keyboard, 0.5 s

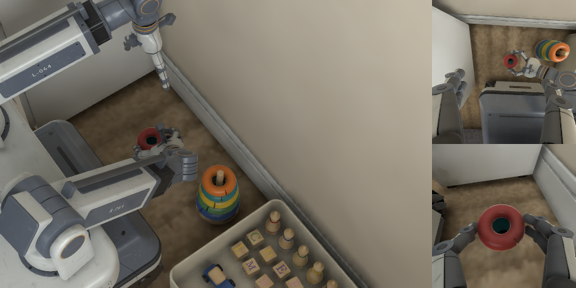R -106 1723 989, -36 66 66, 88 -1 48, 75, tips 0 -51 145, 12 40 147, -12 42 146. L -113 1435 1041, 0 100 0, 60 0 -80, 126, tips 0 75 145, 12 -74 147, -12 -74 147. Camera 1841, 3 87 50, 100 -4 0

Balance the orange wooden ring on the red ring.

R> z29 thumb 0 -14 0 index 0 22 0 middle 0 20 0
